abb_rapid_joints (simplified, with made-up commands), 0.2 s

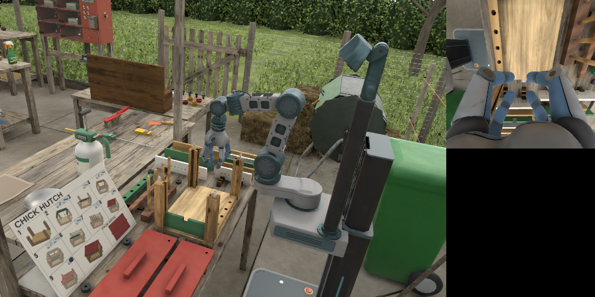R joints -9 11 -17 128 -1 68 44, 463 22 226, 1 1 -100, 71 -70 0, 40, tips 0 -30 157, 30 0 157, 0 30 157, -29 0 157. Torso joints 584. Base. Camera 51 1245 950, 26 -85 -45, -94 -33 8
MoveAbsJ [-8.9,10.9,-17.5,128.4,-1.3,68.5,44.0], v10, fine, tool0;
g_MoveTo 40.4;
Set_thumb [0.0,-29.8,157.3];
Set_index [29.7,0.0,157.4];
Set_middle [0.0,29.7,157.5];
Set_ring [-29.4,0.0,157.1];
Set_torso [583.8];
Set_base [0.0,0.0,0.0];

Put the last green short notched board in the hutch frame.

MoveAbsJ [-0.7,11.8,-18.1,129.3,-0.4,68.4,34.1], v400, fine, tool0;
Set_thumb [0.0,-30.6,157.7];
Set_index [29.7,0.0,156.7];
Set_middle [0.0,30.1,157.4];
Set_ring [-29.9,0.0,156.7];
